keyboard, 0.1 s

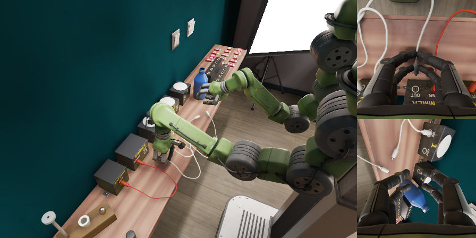R 136 617 834, -52 71 47, -76 -64 11, 25, tips 18 -21 147, 18 20 147, -18 21 147, -18 -21 147. L -47 721 533, 1 100 0, -42 0 -91, 0, tips 19 7 144, 18 -6 143, -18 -11 145, -18 11 145. Base. Camera 766, 1 68 74, 100 -2 0

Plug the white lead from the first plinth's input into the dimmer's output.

L> a5 r1 w2
